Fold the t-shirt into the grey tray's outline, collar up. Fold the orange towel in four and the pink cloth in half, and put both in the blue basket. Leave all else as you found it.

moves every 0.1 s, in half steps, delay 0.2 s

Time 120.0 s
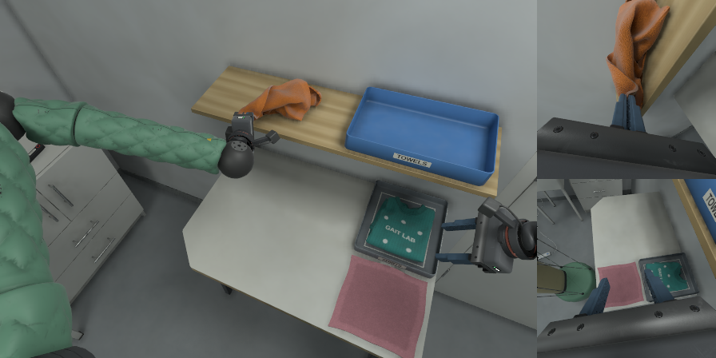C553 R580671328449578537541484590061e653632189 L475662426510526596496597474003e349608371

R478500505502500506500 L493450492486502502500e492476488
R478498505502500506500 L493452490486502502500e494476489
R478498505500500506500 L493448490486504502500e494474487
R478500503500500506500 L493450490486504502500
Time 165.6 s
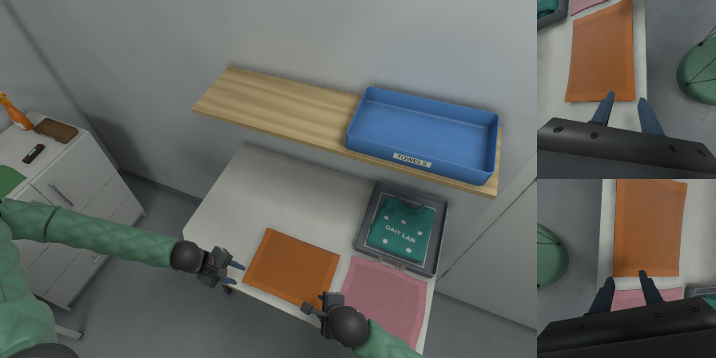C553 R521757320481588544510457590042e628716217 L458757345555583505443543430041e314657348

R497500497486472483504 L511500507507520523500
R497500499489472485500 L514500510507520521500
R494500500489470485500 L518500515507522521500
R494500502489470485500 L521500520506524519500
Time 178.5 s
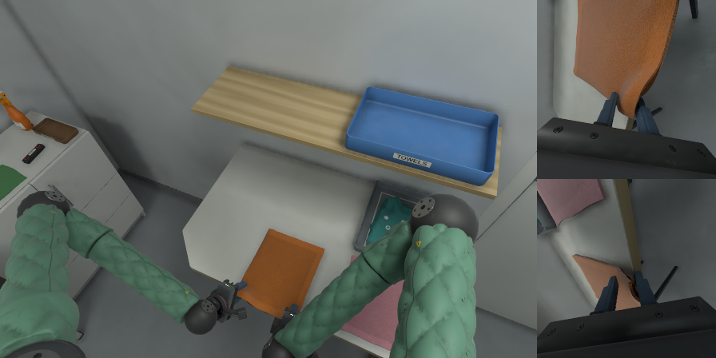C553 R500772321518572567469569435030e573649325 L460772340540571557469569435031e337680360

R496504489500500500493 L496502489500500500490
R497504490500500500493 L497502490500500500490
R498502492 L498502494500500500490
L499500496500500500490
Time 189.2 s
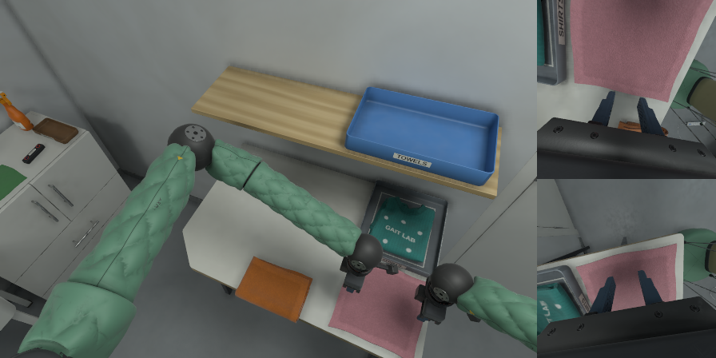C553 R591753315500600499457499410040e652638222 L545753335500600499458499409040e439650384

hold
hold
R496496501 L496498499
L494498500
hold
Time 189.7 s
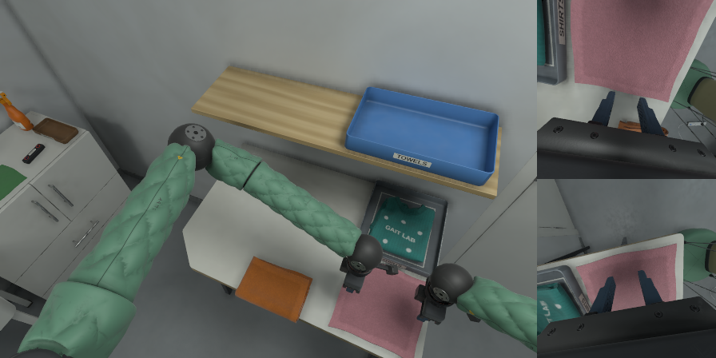C553 R591753315500600499457499410040e652638222 L545753335500600500457500410040e439649384

R496496499
hold
hold
R499542498 L500544500
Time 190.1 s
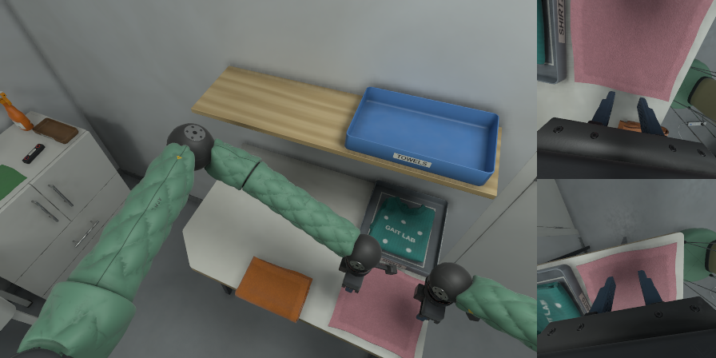C553 R591753315500600499457499410040e652638223 L545753336500600500457500410040e439649384

R501584496 L501586502e519562488
R503586495 L501588504e519558488
R503560497 L501560504e516540491
R499540496 L499542498
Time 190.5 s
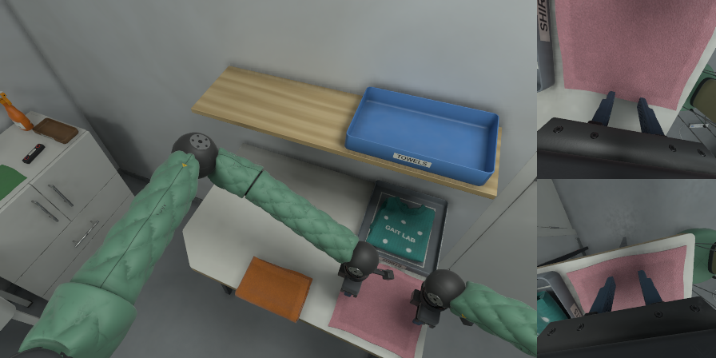C553 R591765315500600499457499410040e652642226 L545765336499600500457500410040e440656383

R499524496502500499500e495530510 L497526499
R497512497 L497512499
hold
R497506499500500500494 L497506499500500500495
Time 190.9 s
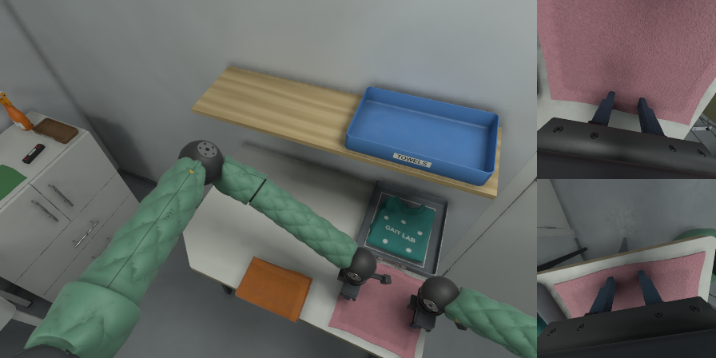C553 R592773315500600500457500410040e651648228 L546773336500600500457500410040e442662382

hold
hold
L497504499500500500497
hold
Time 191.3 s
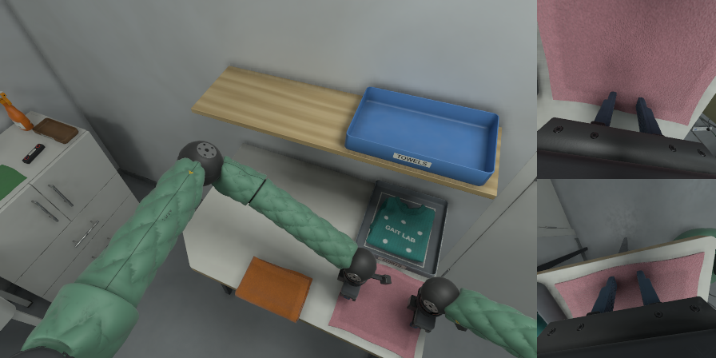C553 R592773314500600500457500410035e651649227 L546774336500600501457500410036e443662382

hold
R499504498500500500494 L497504499499500498496
hold
hold
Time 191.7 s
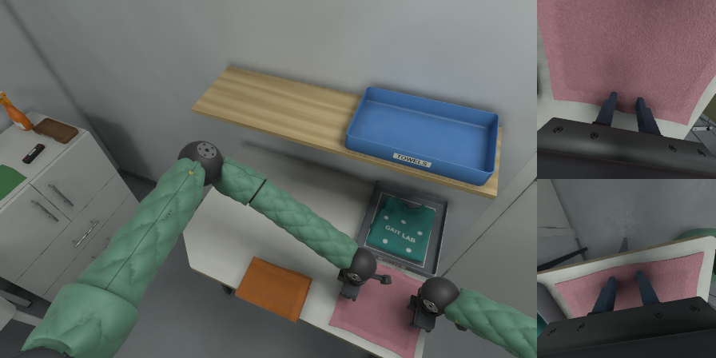C553 R592773314500600500457500410035e651649227 L546774336500600501457500410033e443662382

L496504499500500500497
R497504499500500500494 L496504499500500500494
hold
L497504499500500500497
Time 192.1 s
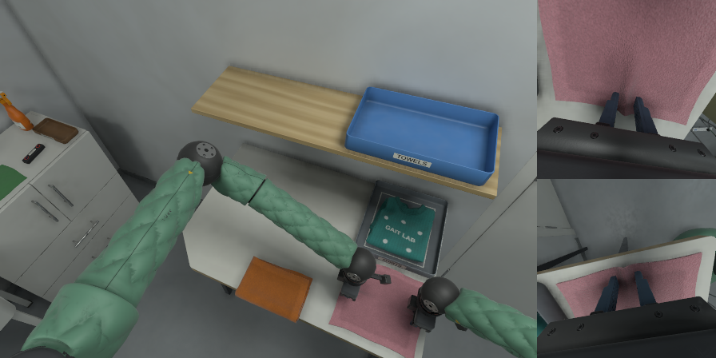C553 R592773315500600500457500410024e651649227 L546774336500600500457500410024e442662382

hold
R497504497500500500494 L496504499500500500496
hold
R499504496498500501497
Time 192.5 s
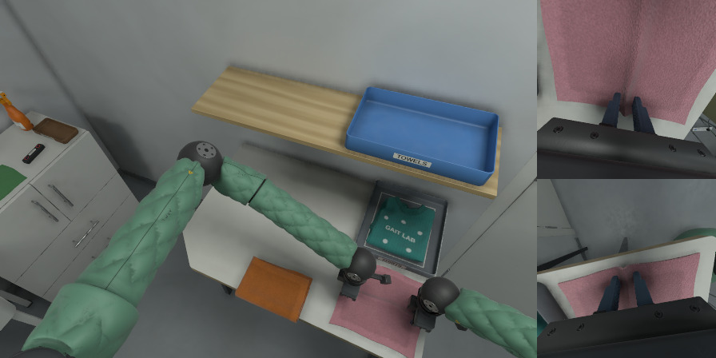C553 R592773315500600500457500410018e651649227 L546774336500600500457500410018e442662382

hold
R497506499500500500496 L497504499500500500494
hold
hold
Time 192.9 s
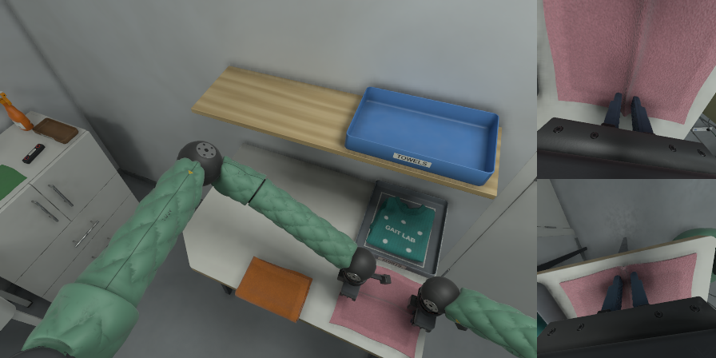C553 R592773315500600500457500410012e651649227 L546774336500600500457500410013e442662382

hold
R497504497500500500494 L497504499500500500494
R497504497500500500494 L497504499500500500494
hold
hold
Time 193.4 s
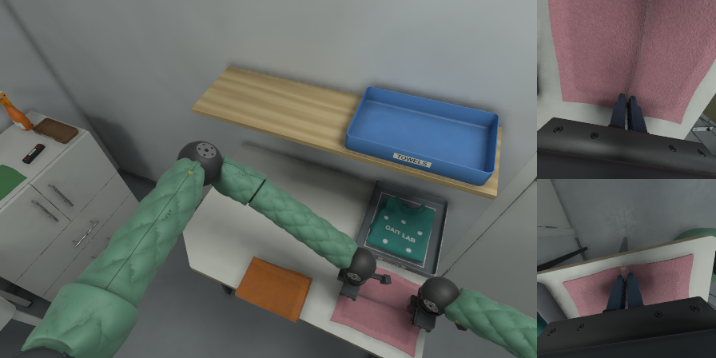C553 R592773315500600500457500410006e651649227 L546774336500600500457500410006e442662382

hold
R499504498498500501490 L496504499500500500490
hold
hold
hold
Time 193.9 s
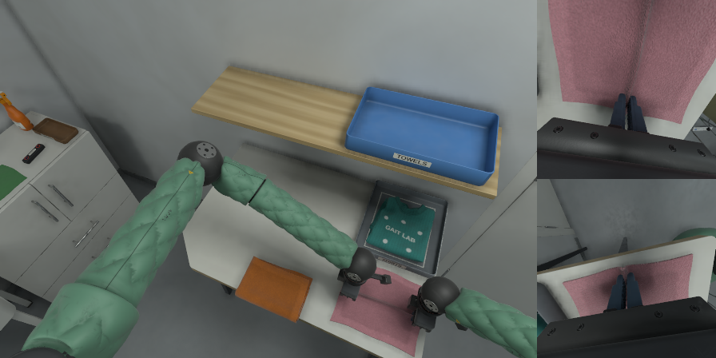C553 R592773315499600500457499410004e651649227 L546774336500600500457500410005e442662382

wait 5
R497490497 L497490497
R497472499 L497472497
R497448499 L496448499
R497428497 L496428499
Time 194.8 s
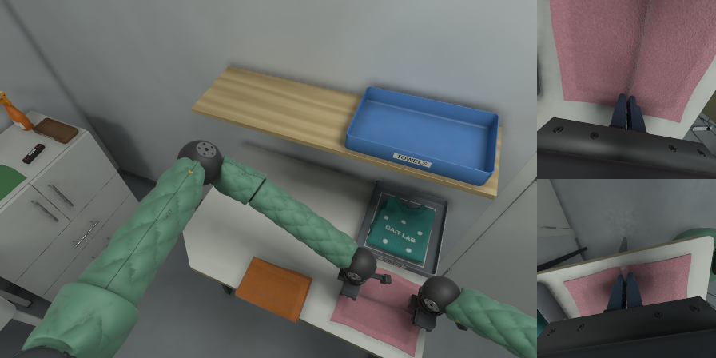C553 R592773314499600500457499410004e651648227 L546773336500600500457500410005e442661382

R497422497e506470487 L495422497e496460506
R497424499499500498500e505470490 L497424497e501460504
R498426501e501472491 L497426499e497460505
R500430500e503474491 L498430501e499466503
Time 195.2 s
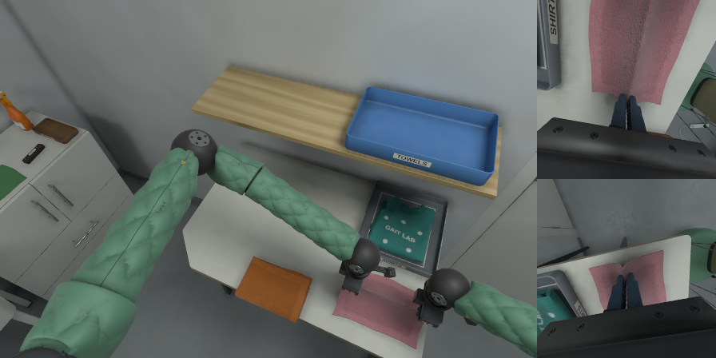C553 R592760314499600500457499410004e652643222 L545760336500600500457500410005e440654384

R498432501e503476491 L498432501e497468503
R497440499e501480496 L497440499e495470504
R497452499 L497452499
R497466499 L497464499
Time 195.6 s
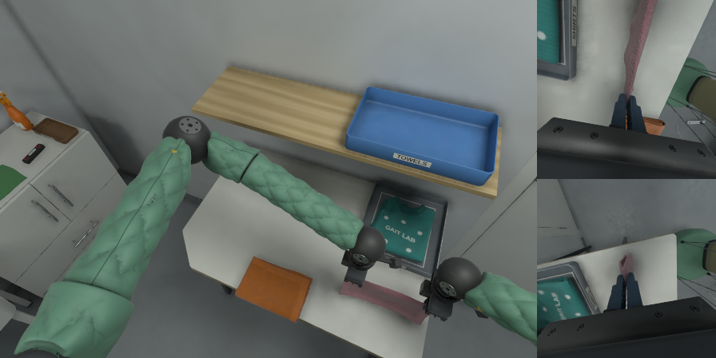C553 R592743315500600500457500410004e653636217 L545743336500600500457500410005e438644385

R497482499 L497484497
L497494499
hold
hold
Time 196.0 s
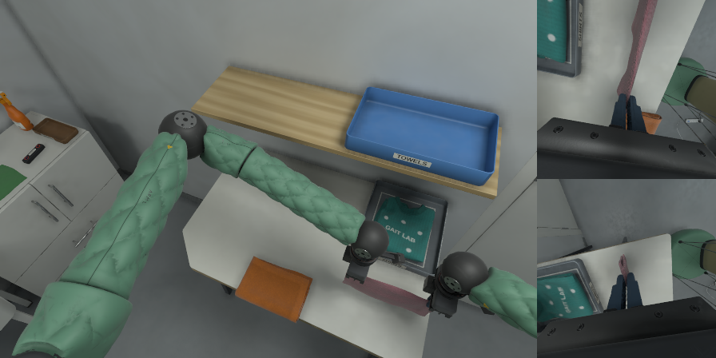C553 R592737315500600500457500410004e653634215 L545737336500600500457500410005e437640385

hold
R497496499
hold
hold
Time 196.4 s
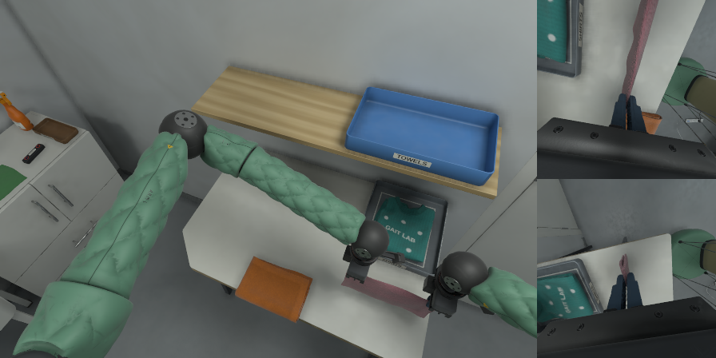C553 R592737315500600499457499410004e653634215 L546737336500600500457500410005e437639385

hold
hold
R497494499 L497494499
R497476499 L496476499
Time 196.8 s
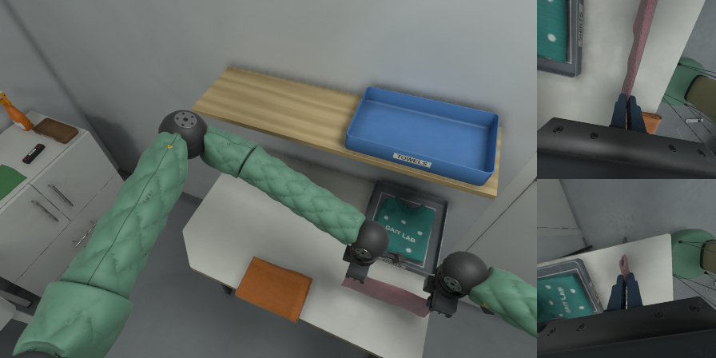C553 R592737315500600500457500410004e653634215 L546737336500600500457500410005e437639385

R496452499502500499500 L496454499
R496424501504500499500 L496426501502500499500e494462500
R497406503e499468490 L495404504504500499500e492446501
R497394503501500497500e498458494 L495394504504500499500e489444499
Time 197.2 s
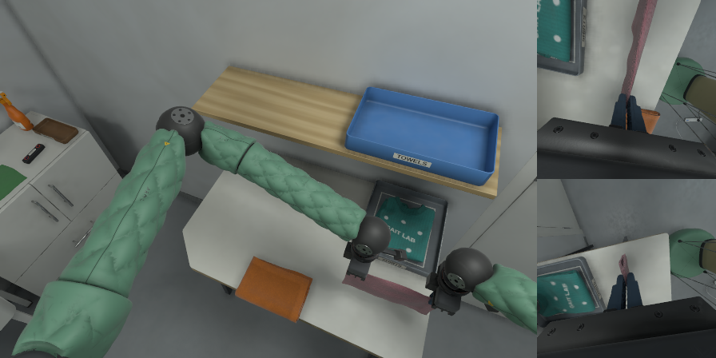C553 R592732315500600500457500410004e653632213 L545732336500600500457500410005e436637385

R494392508503500497500e497458497 L496392508503500497500e489444499
R494402508503500497500e498472494 L494402506504500499500e489452497
R497398509503500497500e497470497 L497398509506500498500e492446494
R497398509506500498500e497470497 L497398509506500498500e489448493
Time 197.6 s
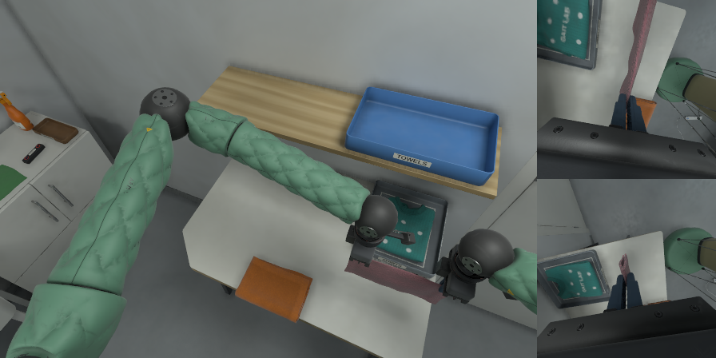C553 R591708316502600503457504410004e653625209 L545708338502600503457504410005e432623385

R497400509506500498500e496470501 L497400509506500498500e489452493
R495396512505500496500e496468506 L495396512506500498500e489452491
R496398514505500496500e495468510 L496400514506500498500e489454491
R498398520505500496500e494468514 L498398520505498496500e488454489
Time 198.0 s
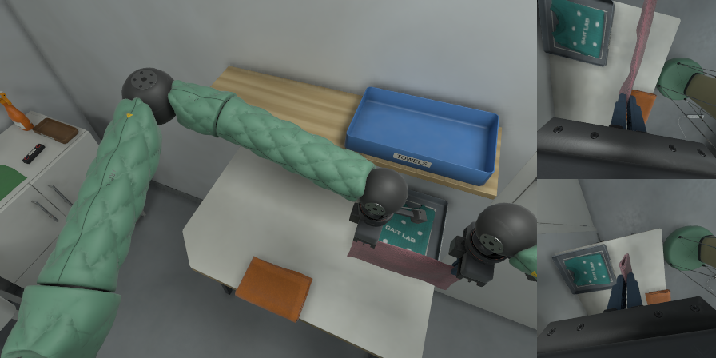C553 R591686319503600507457508410004e652618206 L545685340503600507457508410005e428610384

R500398525505500496500e493466519 L499398523505498496500e490456489
R503402528506500498500e492466521 L500402527506500498500e492462488
R504404532506500498500e491466524 L503404530508500498500e496462489
R505404536507500496500e489466531 L505404536508500498500e496464489
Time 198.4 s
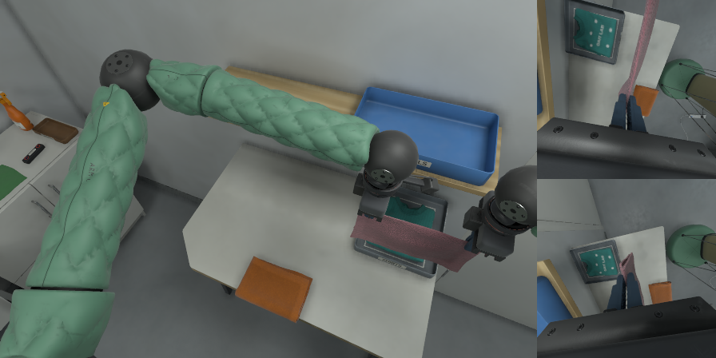C553 R591663324505599511458512410004e651610207 L545663345505599511458512410005e424598381

R507408542507500496500e488466535 L507408542508500498500e498468488
R510412551507500496500e486466542 L510412551507500496500e501474489
R513420561509500495500e486468549 L513422561509500495500e503478491
R519432572509500495500e484472556 L519432572509500495500
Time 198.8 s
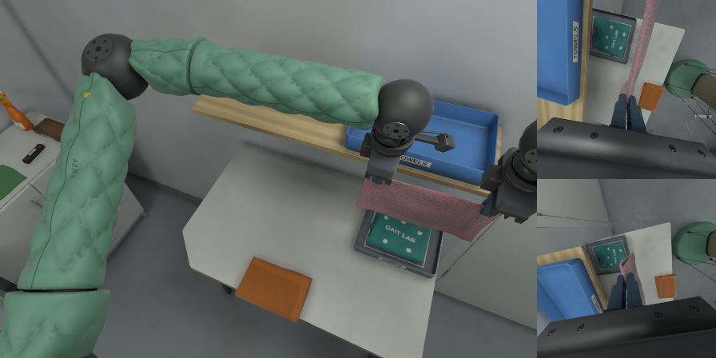C553 R594643332507599515458517411004e648601212 L547643354507598516458517411005e421588378

R524446581509500495500e484478562 L524444581510500497500
R530458587509500495500e484484566 L528458588510500497500
R533464590509500495500e480486569 L533464590509500495500
R533474588507500496500e480492569 L533474588507500496500
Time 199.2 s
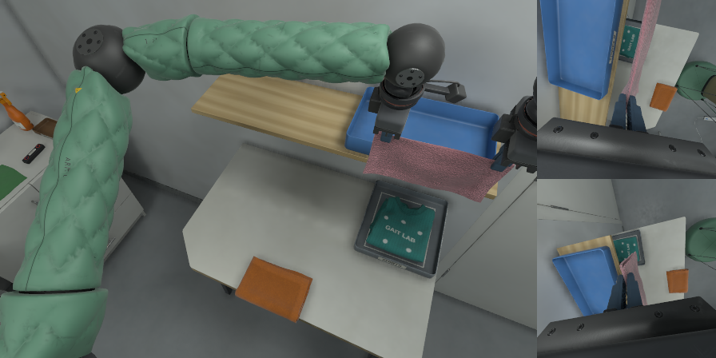C553 R598631347509597520458522412004e645594222 L551630368510597521458523412005e421583376

R535480588507500496500e480496574 L533480588507500496500
R538488591507500496500e480500574 L536490591507500496500
R537500589508500498500e480506574 L537502589508500498500
R539512588506500498500 L539510588
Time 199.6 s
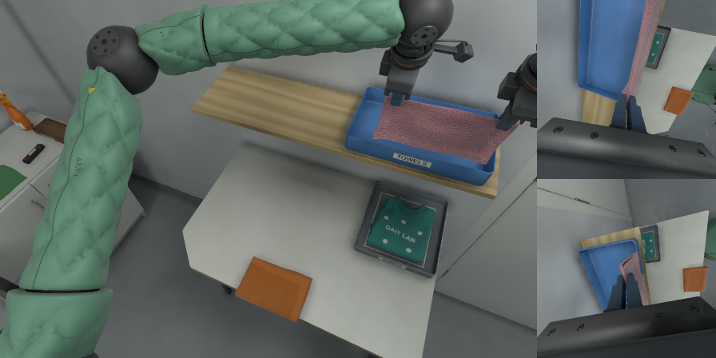C553 R606625367512596525459527413004e641591235 L560625389512596525459528413005e426584376

R540518586505500496500 L540518586506500498500
R539528588 L539528588e567542499
R536532585 L536532585503500497500e566542498
R531538570 L530538572e565546498
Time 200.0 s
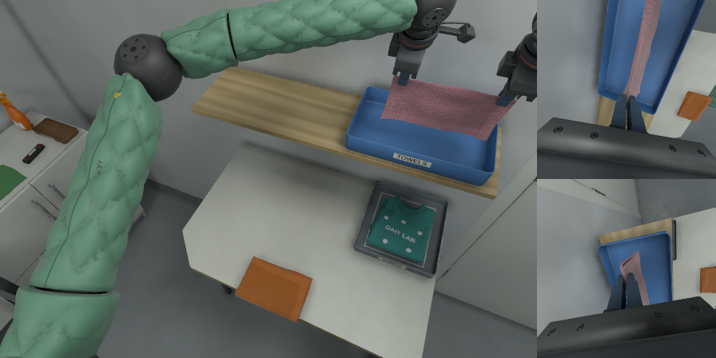C553 R616627387513595528459530414004e637592249 L569627408513595528459531414005e436588376

R525540557 L523542560
R517534541 L517536539
R510526524 L510526524
R503512510 L503514510
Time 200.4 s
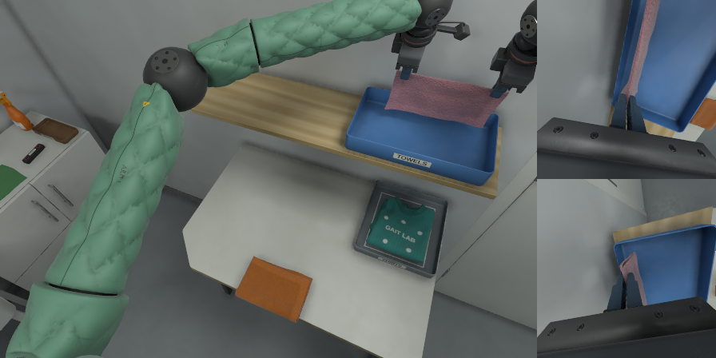C553 R624637406513595528460531414004e632596262 L577637427514595528459531414005e446595376

hold
R495496497502500499500
hold
hold
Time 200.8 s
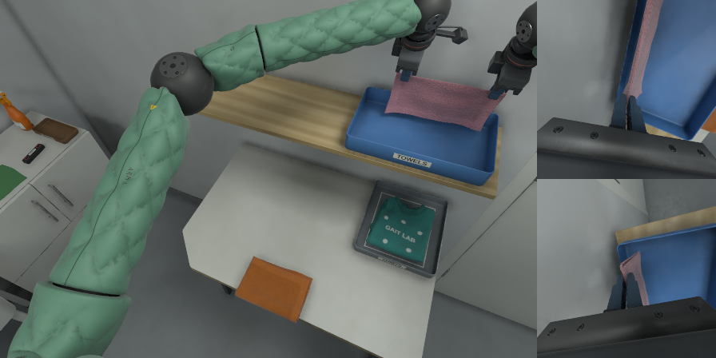C553 R625640408513595529460532414004e631598265 L579640429514595529459532414005e448598376

L498498501
R498498501
L497496499502500499500
hold
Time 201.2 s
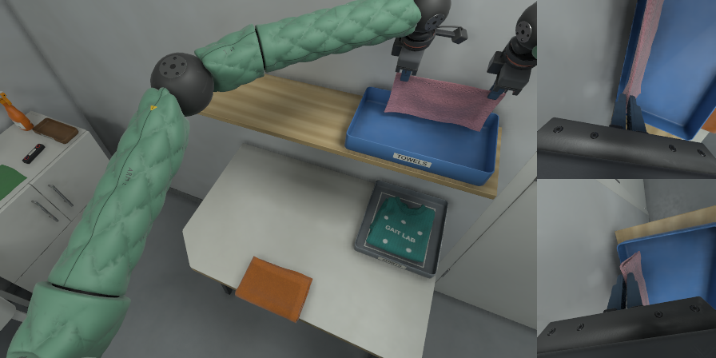C553 R625640408513595529460532414004e631598265 L579640429514595529459532414005e449598376

hold
L495496497
hold
hold
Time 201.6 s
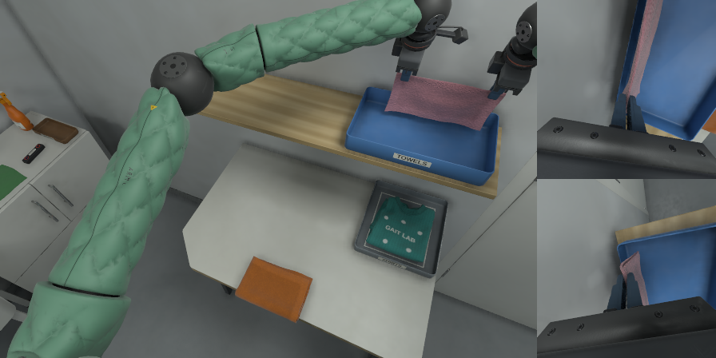C553 R625640408513595529460532414004e631598265 L579640429514595529459533415005e449598376

hold
hold
L495496497
hold
hold
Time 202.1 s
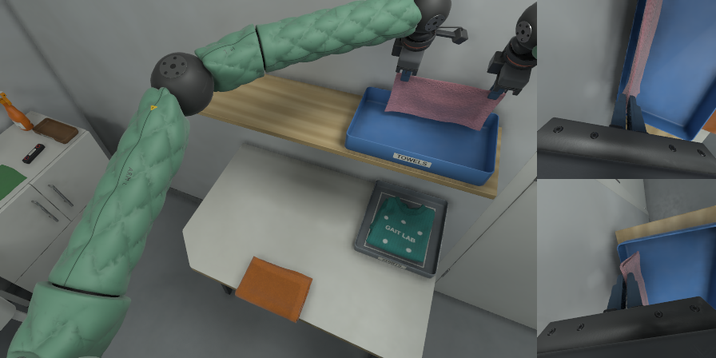C553 R625640408513595529460532414004e631598265 L579640429514595529459532415005e449598376

hold
hold
hold
hold
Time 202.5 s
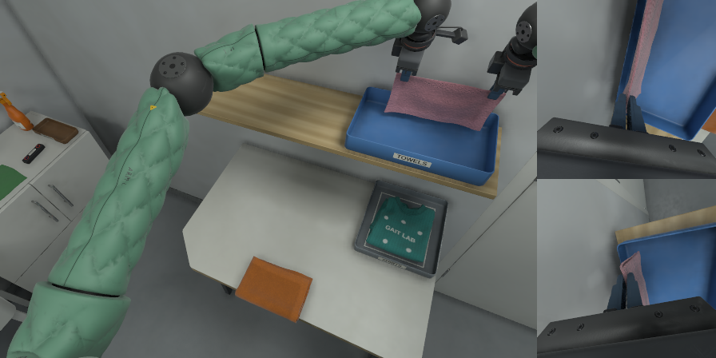C553 R625640408513595529460532414004e631598265 L579640429514595529459533415005e448598376

hold
hold
hold
hold
hold
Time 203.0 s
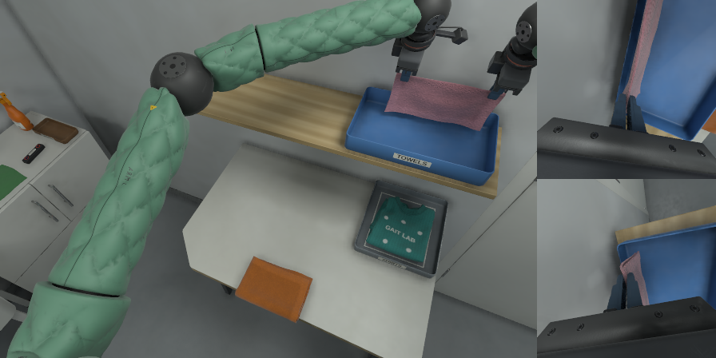C553 R625640408513595529460532414004e631598265 L579640429514595529459533415005e448598376

R497506497 L495506497500500500500
R494518496498500501500e492514526 L495518497496500501500
R493530492492500502500 L494530494493500504500
R489534487489500504500 L491536486489500506500
R485530473487500506500 L484532471487500506500
R479518461489500506500 L477520461489500506500e511520503
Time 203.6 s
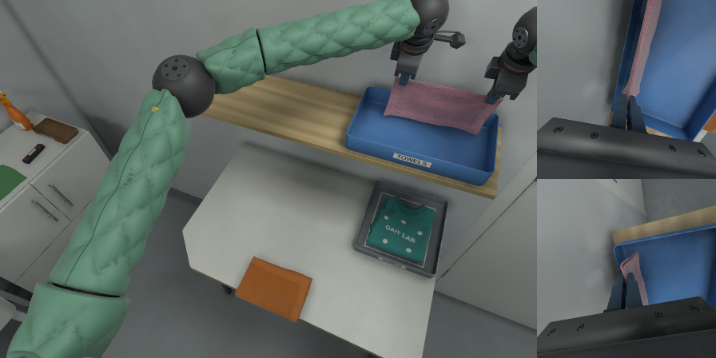C553 R625644407512596526459529413004e631599265 L578644429512596527459529414005e449600376

R477516455491500505500 L476516457492500502500e506516504
R478520457 L478520457494500502500e504522505
R480526464 L480526462e502526506
R481532468499500498500 L481532468500500500500
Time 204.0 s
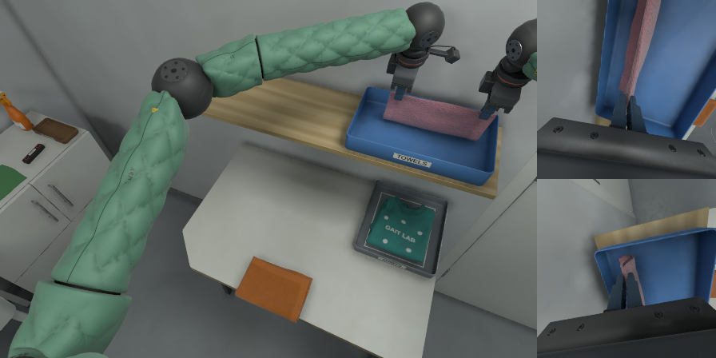C553 R622651400508598519458520411004e634601263 L575651422509598519458521412005e446602378

R484534471501500497500 L483536472502500499500
R484534471504500499500 L483534472504500499500
R484532469506500498500 L484532469505500496500
R483530468506500498500 L483532468505500496500
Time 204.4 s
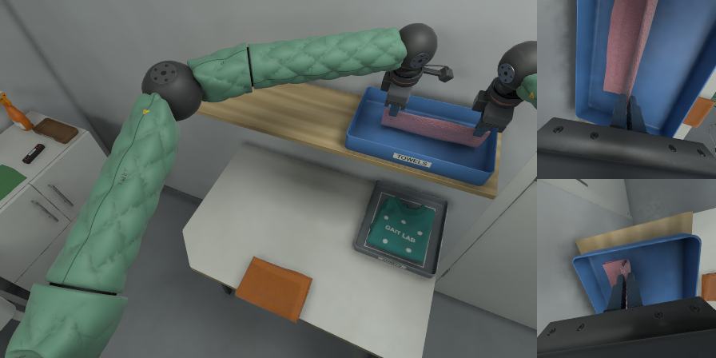C553 R618658393509598519458521411004e637604257 L572658414509598519458521412005e441605380

R484526469504500499500 L482528470504500499500e499518504
R486522475504500499500 L486524475504500499500e505514503
R488518481503500497500 L490518482504500499500
R491512486503500497500 L490514489
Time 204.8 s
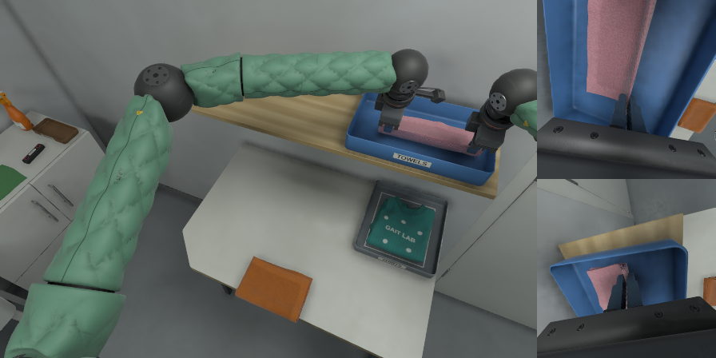C553 R615666387510597523459525412004e641607250 L569665408511597523459526413005e435607382

R494506494502500499500 L492506494
hold
hold
hold
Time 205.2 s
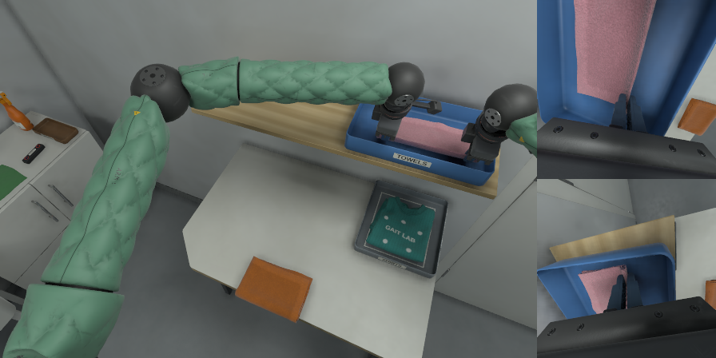C553 R614669384512596525459528413004e642609247 L567669405511596525459527413005e434607382

hold
hold
L497496497
hold
hold
L496496499
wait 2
R496496495498500501511 L494496496500500500512
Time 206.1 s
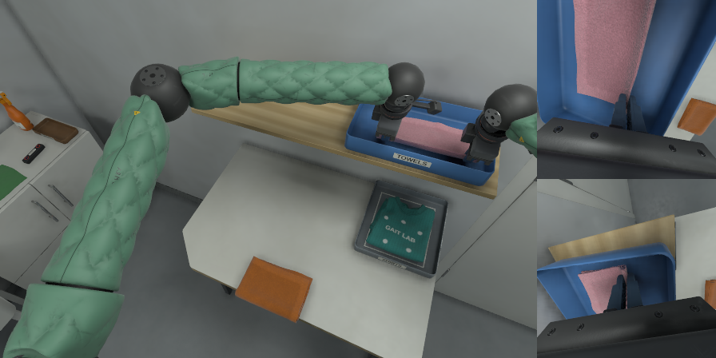C553 R614669384511596525459528413004e642609247 L567669405511596525459527413005e434607382

R494496494496500501521 L493496492498500501522
R494494494496500501500 L493494492496500501500
R494488494496500501500e492498520 L494490494494500502500
R493468492496500501500e490488516 L494468494
R493446492 L495446491498500501500
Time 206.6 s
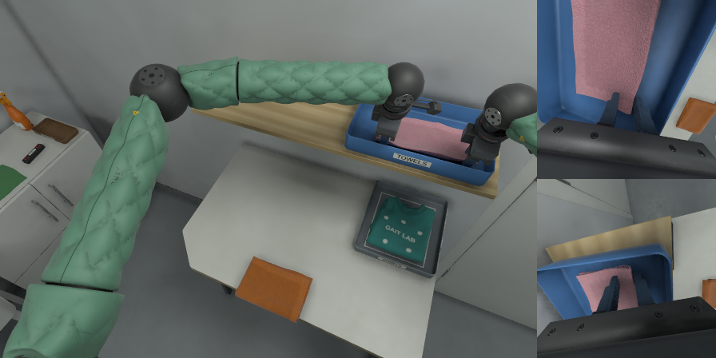C553 R613669383511597523459526413025e642608248 L567669404511597524458526413026e433607382

R493436490498500501500 L492436488498500501500
R491434486496500501500 L491438484496500501500e517484493
R486438482496500501500 L488438481e512478492
R483446480496500501500 L485446480498500501500e506484494
